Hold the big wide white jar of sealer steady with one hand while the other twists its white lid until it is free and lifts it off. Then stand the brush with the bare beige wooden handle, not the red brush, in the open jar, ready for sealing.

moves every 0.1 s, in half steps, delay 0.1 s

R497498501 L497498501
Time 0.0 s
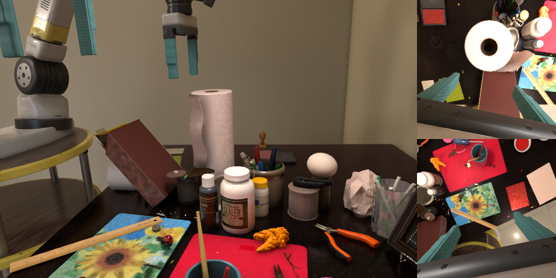C516 R449498355500600500462500408110e370424395 L484514457500600500462500408110e407421493

R501504506499498497500 L500500493500508500500
R508514513497496493500 L505502482500522500500
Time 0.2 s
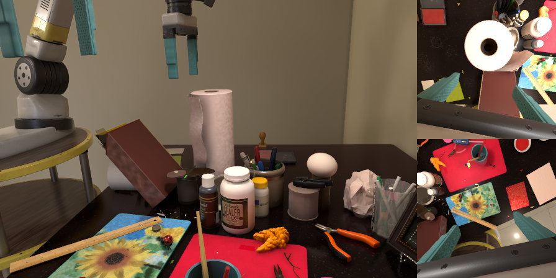C516 R449498355500600500462500408110e370424395 L484514457500600500461500408110e407421493

R520530525493494486500 L511506462500546500500
R532546538491490477477 L517508442500568500460
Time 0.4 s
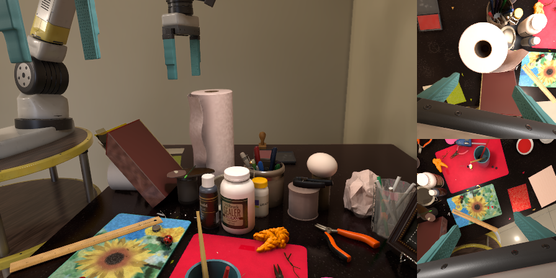C516 R451500357504600498464500407110e370423396 L485514454500600500451500413110e408422492

R542558552491486470500 L521510428500582500500
R548566558490484465500 L523512422498588499500
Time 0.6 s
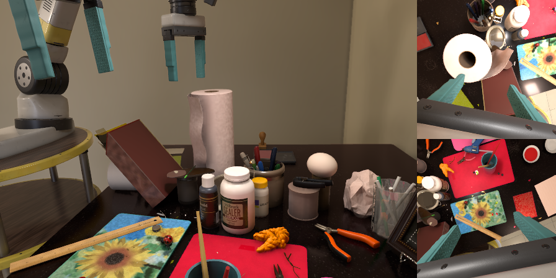C516 R455506362513599495468500405110e367422398 L487515446499600500428500431078e412424490

R550570562491482463500 L522512423498590499500
R551570565491482463500 L522510423498588499500
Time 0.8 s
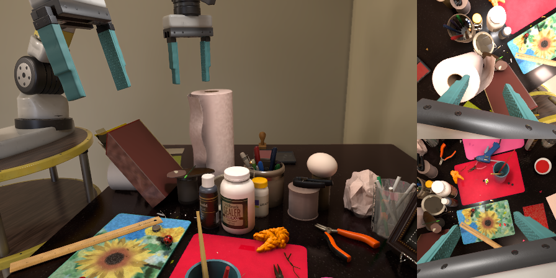C516 R461514368527596493474500403101e364420400 L490517437499600500409500459070e417428486

R552570563492484461500 L525514423501588498500
R552570563494484462500 L525518426499590497500
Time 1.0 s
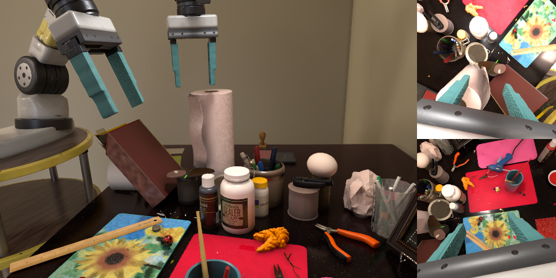C516 R467522375540591492480500402087e363419401 L493518429500600500400500492070e422432482

R553568561494484462500 L525526430498590499500
R556568561495486461500 L527534437500588500500
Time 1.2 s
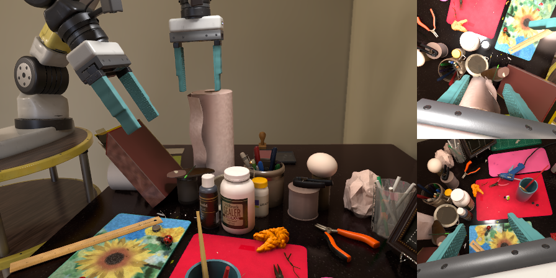C516 R473530382553585493486500401087e365420401 L496520420500600500404500527070e427437478

R557570555498488460500 L529544442500588500500
R561570550498490460500 L531554449498590499500
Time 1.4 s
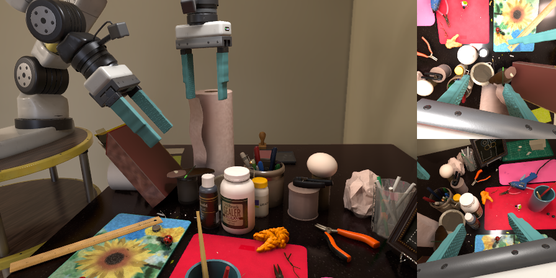C516 R479538388565576494491500400087e371422401 L499525413500600501418499557070e433444473

R565570543498494460500 L536566457498590499500
R568570538498496460500 L537576462498588499500
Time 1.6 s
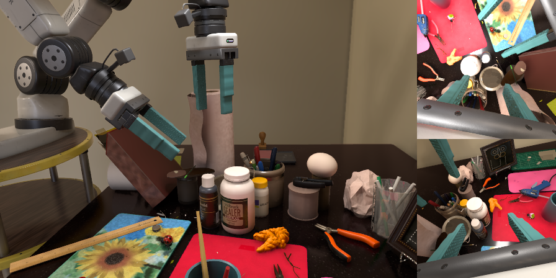C516 R486546393576565496495500400087e380427399 L503531408500600500443500582070e438452469

R566568531498498463500 L537582469498584499500
R560560525499500466500 L534580474498578499500
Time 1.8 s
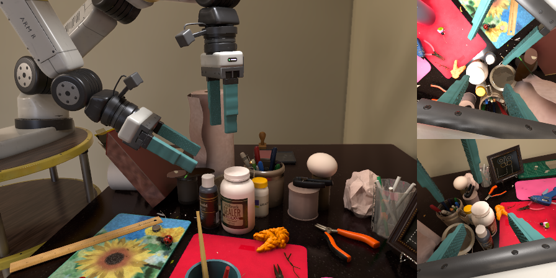C516 R494554397584554496496500400087e393436398 L508540404499600500473500596070e443461465

R547546516499502473500 L527562482499562497500
R529532510499502480500 L518540488501542498500
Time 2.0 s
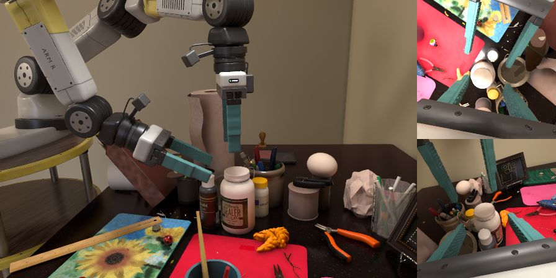C516 R500560399590544496496500400087e403446397 L512549401499600500501500600070e446470461

R516516505 L506518494500522500500
L498508499498508499500
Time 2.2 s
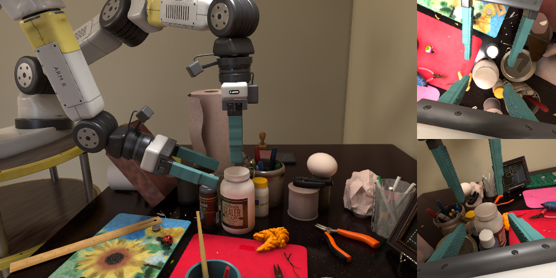C516 R503563400592538495495500400087e409453397 L513553400500600501514500599070e448475459

hold
hold
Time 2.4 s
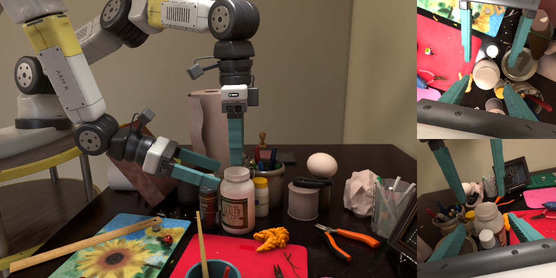C516 R503563400592538495495500400087e410454397 L513553400500600500516500599070e448476459

L499498502
hold
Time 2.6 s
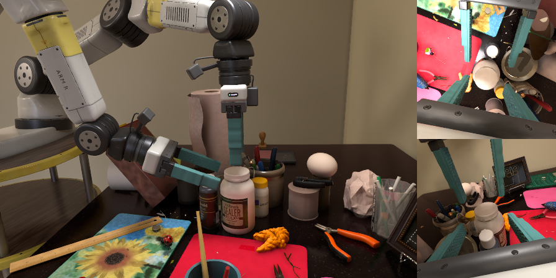C516 R503563400592538495495500400087e410454397 L513553400500600500516500599070e448476459

hold
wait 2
R504504501 L496504502
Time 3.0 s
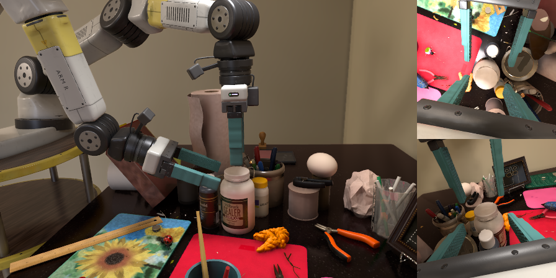C516 R503563400592538495495500400087e410454397 L514553400500600500515500599070e448476459

R512512500 L496512502
R523524501 L496522502
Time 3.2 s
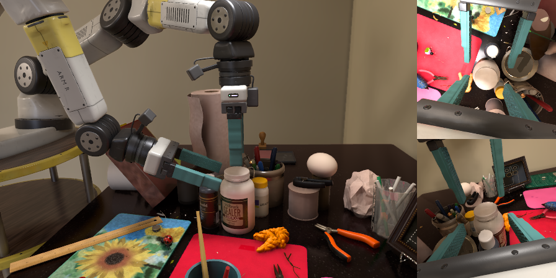C516 R504564400592538495495500400087e411455397 L513554400500600500515500599070e448476459

R532534499501502498500 L496528502
R536536500 L496530502
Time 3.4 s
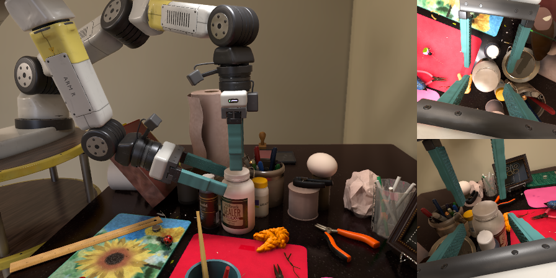C516 R508567400592538495495500400087e413458397 L513557400500600500515500599070e448477459

R533532500 L496530502
R526522500 L496522502
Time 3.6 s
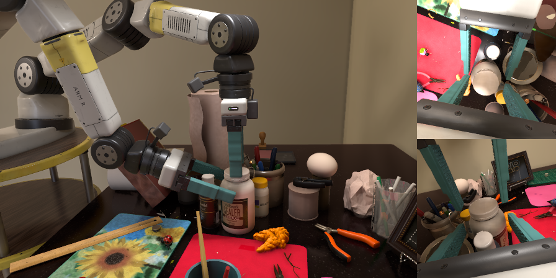C516 R512571400593537495494501400087e416463397 L513561400500600500515500599070e449478459

R516512501498500499460 L496512502500500500460
R507504500498500499460 L496504502500500500460
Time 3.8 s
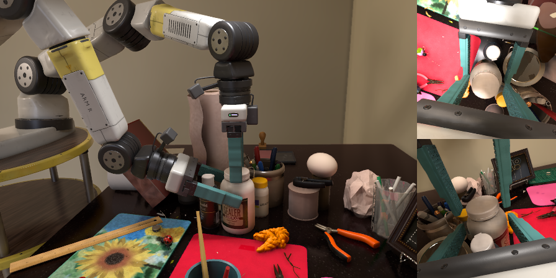C516 R515574400593537494494500400087e418466397 L513563400500600500515500599070e449478460

R503500499500500500460 L496502502500500500460
hold
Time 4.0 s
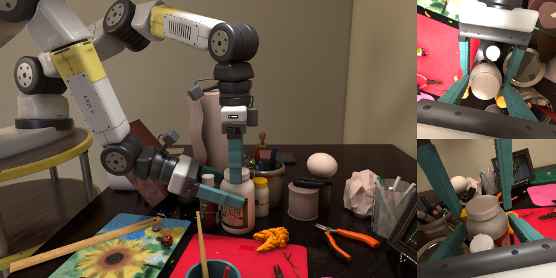C516 R515574400593537494494500400086e419467397 L513564400500600500515500599070e449479460

R499498502500500500460 L497498501500500500460
R499498502500500500490 L497498501500500500490
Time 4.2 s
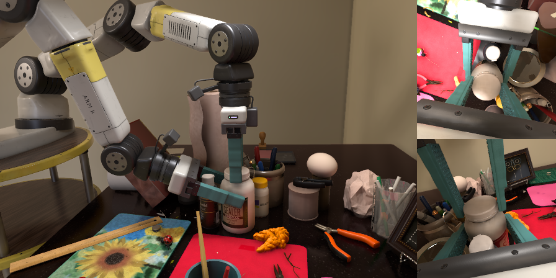C516 R515574399593537494494500400073e419467397 L513564400500600500515500599055e449479460

R499498502500500500490 L497498501500500500490
R499498502500500500490 L497498501500500500490
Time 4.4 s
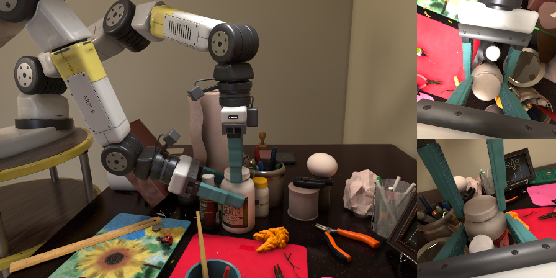C516 R516574400593537494494500400073e419467397 L513564400500600500515500599055e449479460

hold
hold
hold
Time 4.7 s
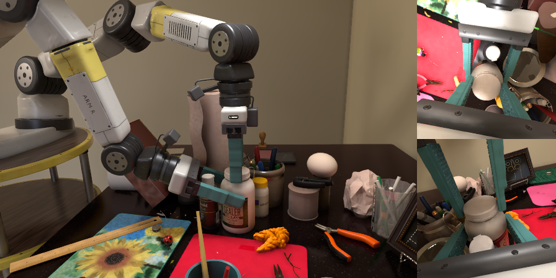C516 R516574400593537494494500400073e419467397 L513564400500600500515500599055e449479459

hold
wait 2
L497496501500484500500
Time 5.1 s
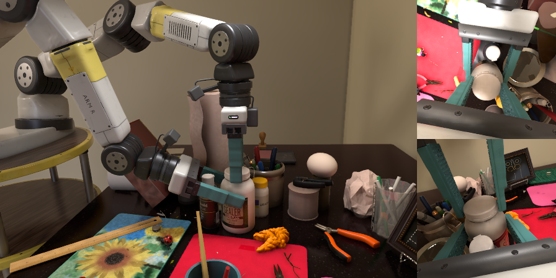C516 R516574400593537494494500400073e419467397 L513564400500600500515500599055e449479459

L497496501500466500500
L497496501500446500500
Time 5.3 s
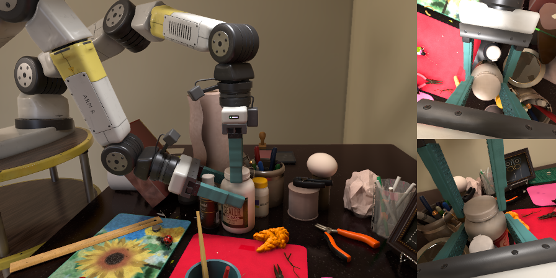C516 R516574400593537494494500400073e419467397 L513564400500600500511500599055e449479459

L497496501500430500500
L497496501498414499500
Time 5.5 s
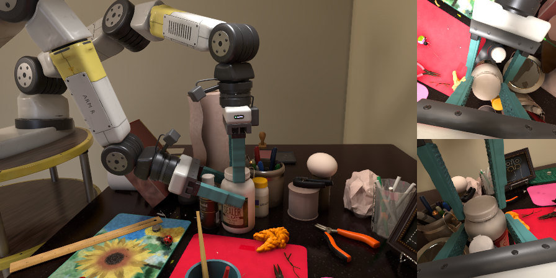C516 R516574400593537494494500400073e418467397 L513564400500600500491500600055e449479459

L497496501500404500500
R496498502 L497496501500402500500
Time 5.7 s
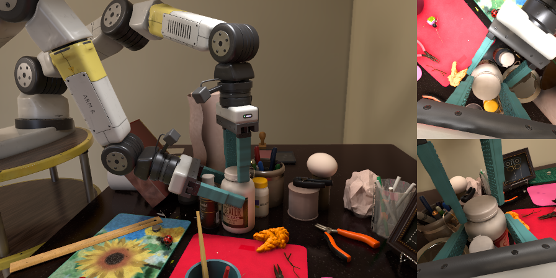C516 R516574400593537494494500400073e419467397 L513564400500600500460500592055e448478458

L497496501500402500500
L497496501500400500500
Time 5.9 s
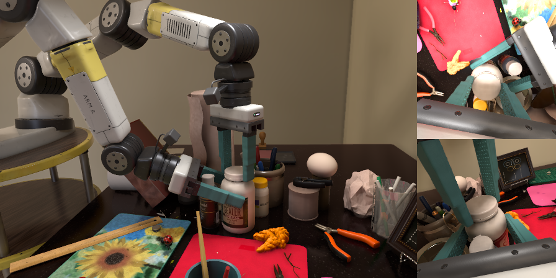C516 R516574400593537494494500400073e418467397 L513564400500600500429500570055e447477457

L497496501500400500500
L497496501498400499500
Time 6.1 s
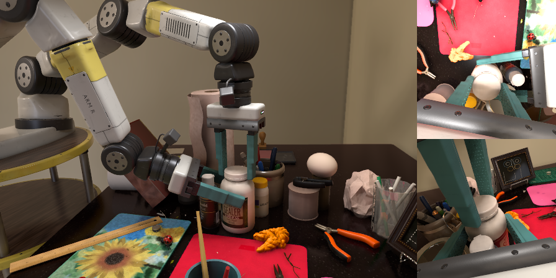C516 R515574400593537494494500400073e418467398 L513563400500600500408500539055e446477455

L497498501498400499500
L497498501500400500500
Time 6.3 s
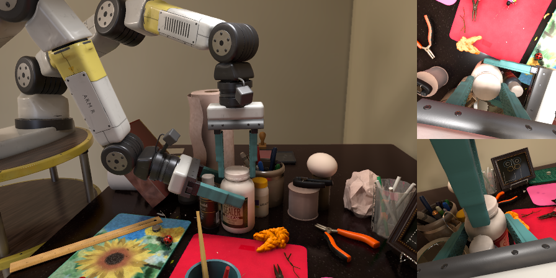C516 R515574400593537494494500400073e419467398 L513563400500600500400500501055e445476454

L497498501500402500500
L497498501500402500500
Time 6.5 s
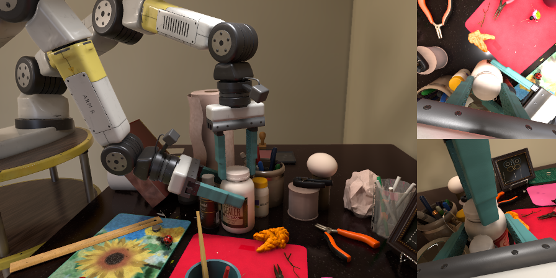C516 R515574400593537494494500400073e419467398 L513563400500600500407500464055e445476453

L497498501500400500500
L497498501498400499500
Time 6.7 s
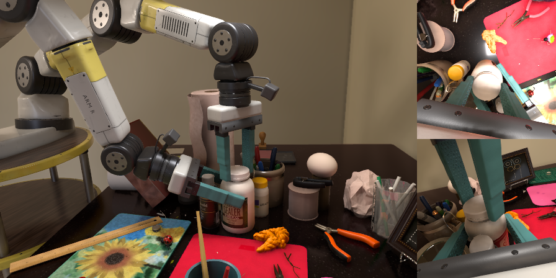C516 R515574400593537494494500400073e419467397 L513563400500600500427500432055e444476452

L497498501498400499500
L497498501500400500500
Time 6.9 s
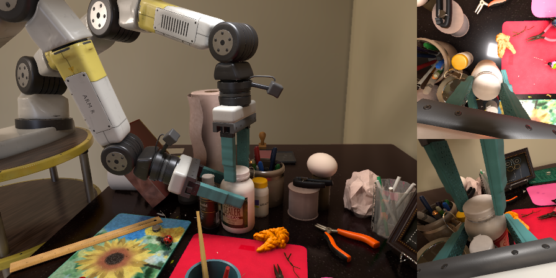C516 R515574400593537494494500400073e419467397 L513563400500600500458500409055e443475450

L497498501500402500500
L497500501498402499500
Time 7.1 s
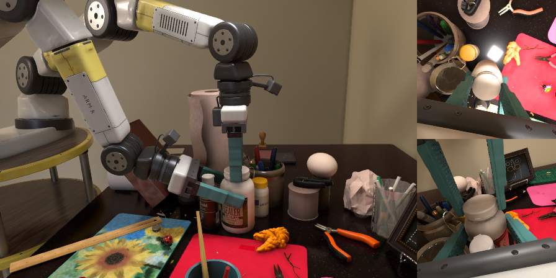C516 R515574400593537494494500400073e419467398 L513563400500600500495500400055e442475449

L497500501498400499500
L497500501500400500500
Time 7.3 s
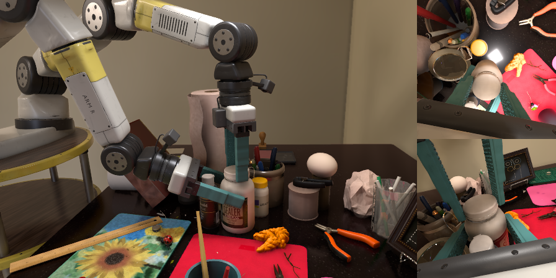C516 R515574400593537494494500400073e419467398 L513563400500600500532500405055e441475448

L497500501500400500500
L497500501498400499500
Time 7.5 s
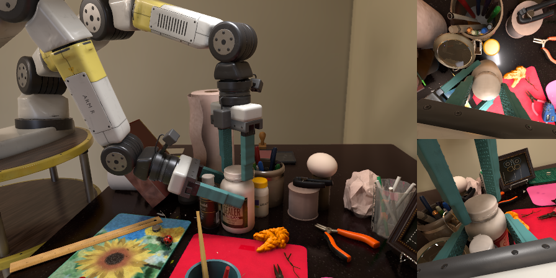C516 R515574400593537494494500400073e419467398 L513563400500600500565500424055e440475446

L497500501498402499500
L497500501500412500500
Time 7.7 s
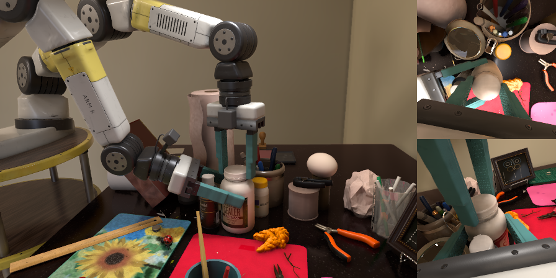C516 R515574400593537494494500400073e419467397 L513563400500600500589500454055e439475445

L497500501500426500500
L497500501500442500500
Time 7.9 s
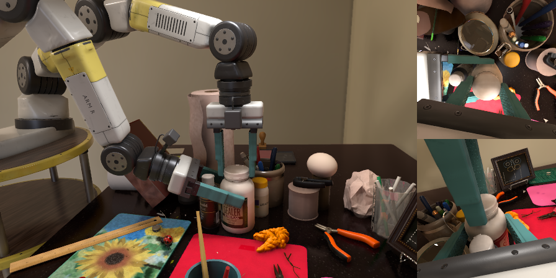C516 R515574400593537494494500400073e419467398 L513563400500600500599500487055e438475444

L497494501500460500500
L497480501498480499500
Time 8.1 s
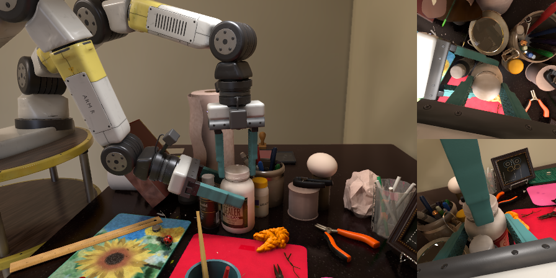C516 R515574400593537494494500400073e419467397 L513563400500600500599500510055e438476443

L497464501498494499500
L496456502
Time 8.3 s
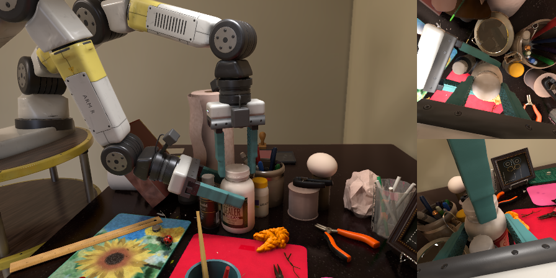C516 R515574400593537494493500400073e419467398 L513561400500600500598500519055e437475443

L498460503
L498476503
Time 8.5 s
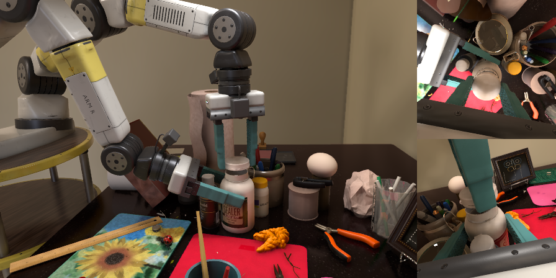C516 R515574400593537494494500400073e419467398 L513557400500600499598500519055e437473444

hold
hold
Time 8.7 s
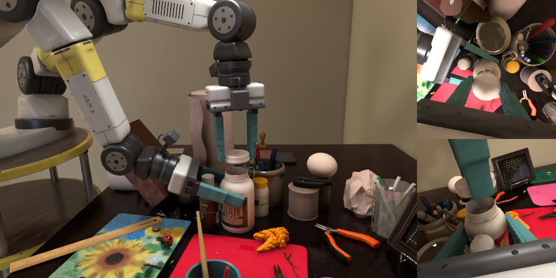C516 R515574400593537494494500400073e419467398 L513554400500600500598500519055e437472444

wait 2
L496498502
L495498504
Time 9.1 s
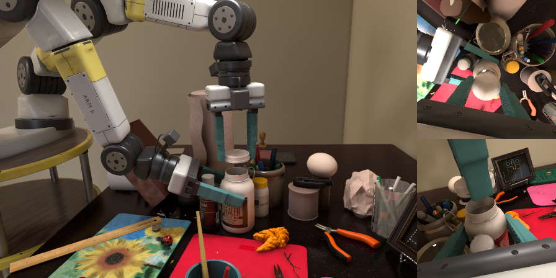C516 R515574400593537494494500400073e419467398 L513554400500600500598500519055e437472444

hold
L496498502
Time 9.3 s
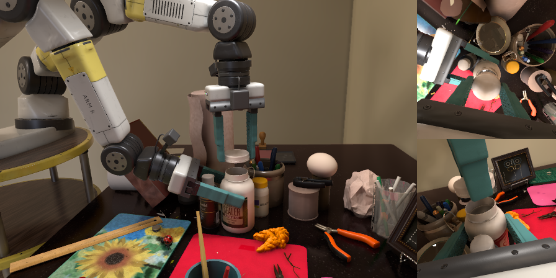C516 R515574400593537494494500400073e419467398 L513554400500600500598500519055e437472444

hold
hold
R500498500500500500513
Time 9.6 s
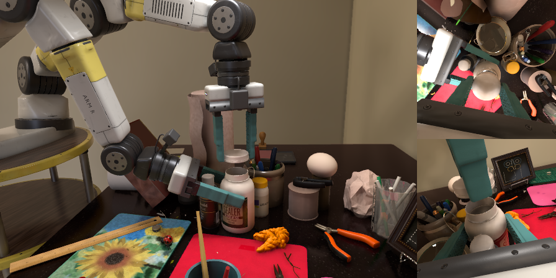C516 R515574400593537494494500400073e419467397 L513554400500600500598500519055e436472444

hold
hold
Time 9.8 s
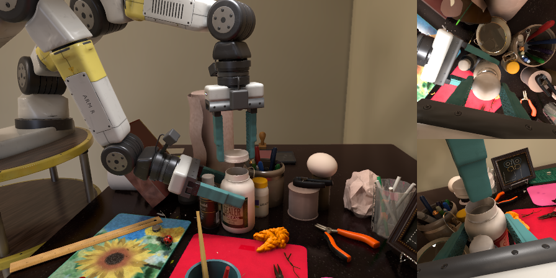C516 R516574400593537494494500400073e419467397 L513554400500600500598500519055e436472444

hold
hold
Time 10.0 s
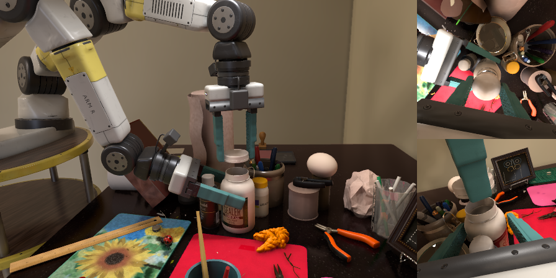C516 R516574400593537494494500400086e419467397 L513554400500600500598500519055e436472444

hold
R496498502
R493494503499500502500
